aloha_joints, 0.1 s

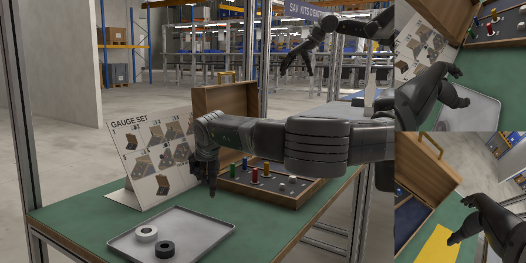R joints 7 131 26 102 -60 68 -152, 436 -332 390, 0 0 -100, 100 0 0, 96, tips 15 -12 123, 21 106 124, 4 106 125, -13 107 122, -28 104 102. L joints 119 72 -116 104 111 -50 -25, 482 302 106, 0 -1 -100, -65 76 -1, 63, tips 15 -7 124, 24 -85 125, 6 -86 125, -10 -40 66, -22 -39 60. Torso joints 217. Base. Camera 44 1071 473, 51 -83 -23, -85 -53 0
[2.080, 1.257, -2.019, 1.819, 1.945, -0.865, -0.445, 0.66, 0.015, -0.007, 0.124, 0.024, -0.085, 0.125, 0.006, -0.086, 0.125, -0.010, -0.040, 0.066, -0.022, -0.039, 0.060, 0.117, 2.282, 0.455, 1.772, -1.053, 1.189, -2.656, 1.00, 0.015, -0.012, 0.123, 0.021, 0.106, 0.124, 0.004, 0.106, 0.125, -0.013, 0.107, 0.122, -0.028, 0.104, 0.102, 0.217, 0.000, 0.000, 0.000]

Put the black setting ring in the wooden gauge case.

[2.071, 1.315, -2.027, 1.699, 2.040, -0.931, -0.655, 0.66, 0.015, -0.007, 0.124, 0.024, -0.086, 0.125, 0.007, -0.086, 0.125, -0.010, -0.040, 0.066, -0.021, -0.039, 0.060, 0.117, 2.282, 0.455, 1.772, -1.053, 1.190, -2.656, 1.00, 0.015, -0.012, 0.123, 0.021, 0.106, 0.124, 0.004, 0.106, 0.125, -0.013, 0.107, 0.122, -0.028, 0.104, 0.102, 0.217, 0.000, 0.000, 0.000]
